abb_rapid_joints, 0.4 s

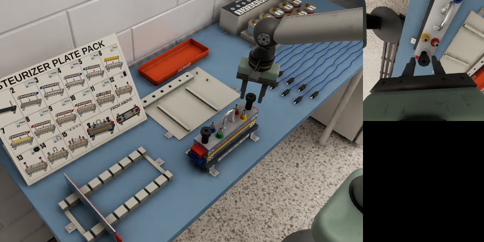R joints 1 11 18 104 -3 66 -100, 475 117 1016, 0 0 -100, 88 48 0, 43. Torso joints 433. Base. Camera 95 825 1724, 47 -49 -73, -70 -71 4
MoveAbsJ [0.8,10.9,17.9,103.5,-3.4,66.2,-100.1], vmax, fine, tool0;
g_MoveTo 42.7;
Set_torso [433.2];
Set_base [0.0,0.0,0.0];

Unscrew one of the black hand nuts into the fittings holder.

MoveAbsJ [-4.6,10.9,12.0,103.1,-2.4,66.6,-46.8], vmax, fine, tool0;
Set_base [0.0,-0.1,0.0];
